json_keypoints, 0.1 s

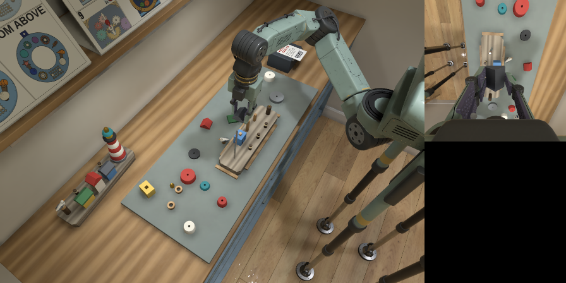R 586 159 243, 1 0 -100, 100 3 1, 37. Base. Camera 320 730 977, 32 -48 -82, -84 -54 -1
{"arm": {"points": [585.2, 159.0, 363.1, 557.7, 158.5, 242.9, 614.7, 160.2, 243.4]}, "base": [0.0, 0.0, 0.000]}

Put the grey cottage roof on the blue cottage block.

{"arm": {"points": [593.3, 135.7, 317.1, 570.9, 135.2, 197.1, 616.0, 135.7, 197.2]}, "base": [-0.1, 0.1, 0.000]}
